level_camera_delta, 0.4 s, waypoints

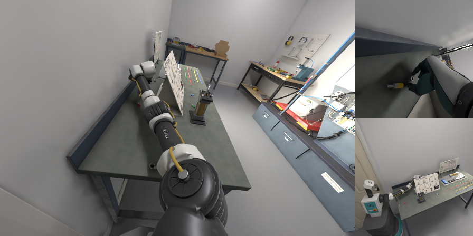R -139 399 800, 24 94 26, -56 -8 82, 13, tips 15 27 124, 15 66 126, 6 43 74, -10 40 66, -21 39 59. Base. Head -74 35. Camera 1275, 13 61 78, 98 -21 0

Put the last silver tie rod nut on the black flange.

R500500500500500500489t501508501i501490500m500501500r500500500l500500500 B500500500 E500500
